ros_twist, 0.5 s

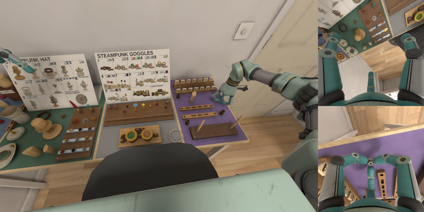R 519 -467 823, 0 0 -100, -74 67 0, 18, tips 0 -18 132, 14 8 133, -15 8 133. L 451 417 1184, 0 0 -100, 0 -100 0, 142, tips 0 82 147, 71 -41 147, -71 -41 147. Base. Head -8 52. Camera 100 -11 1388, 61 -9 -79, -14 -99 0

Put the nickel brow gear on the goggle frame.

right_twist: {linear: {x: -0.010, y: 0.036, z: 0.207}, angular: {x: 0.00, y: 0.00, z: 0.00}}
right_gripper: {position: 0.003}
right_thumb: {thumb_x: 0.000, thumb_y: 0.003, thumb_z: -0.001}
right_index: {index_x: 0.000, index_y: 0.000, index_z: 0.000}
right_middle: {middle_x: 0.004, middle_y: -0.001, middle_z: -0.003}
left_twist: {linear: {x: 0.000, y: 0.000, z: 0.000}, angular: {x: 0.00, y: 0.00, z: 0.00}}
left_gripper: {position: 0.142}
left_thumb: {thumb_x: 0.000, thumb_y: 0.000, thumb_z: 0.000}
left_index: {index_x: 0.000, index_y: 0.000, index_z: 0.000}
left_middle: {middle_x: 0.000, middle_y: 0.000, middle_z: 0.000}
cmd_vel: {linear: {x: 0.000, y: 0.000}, angular: {z: 0.000}}
head: {pan: 0.00, tilt: 0.00}
